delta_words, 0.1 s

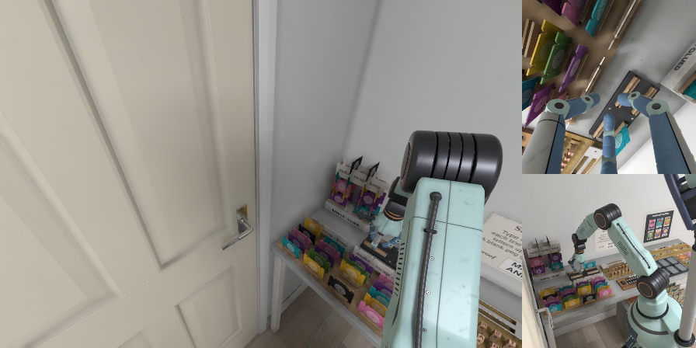R 430 639 521, 0 100 8, 74 -5 67, 31, tips 0 -24 147, 20 12 147, -20 12 146. Base. Camera 744, 0 55 84, 100 0 0

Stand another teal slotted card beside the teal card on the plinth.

R left 52 away 5 tipaway 1 tipleft 1 open 1t500500500i500500500m501500500
